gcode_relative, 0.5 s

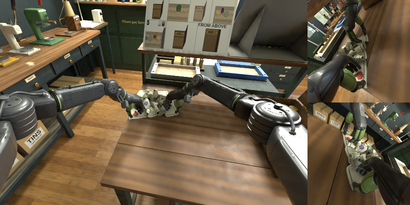R 662 -83 21, 1 0 -100, 50 87 0, 33, tips 15 23 125, 21 71 125, 4 71 125, -12 71 122, -28 73 109. L 630 108 20, 1 0 -100, -59 81 0, 36, tips 15 -21 124, 21 -72 125, 4 -73 125, -13 -73 122, -28 -75 109. Base. Head 0 40. Camera 110 26 537, 76 -1 -65, 0 -100 2

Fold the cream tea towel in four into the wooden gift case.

T1 G91 G1 X0.4 Y0.0 Z-4.1 A0.0 B0.0 C0.0 S32.8
T2 G91 G1 X0.4 Y0.2 Z-3.8 A0.0 B0.0 C0.0 S37.0
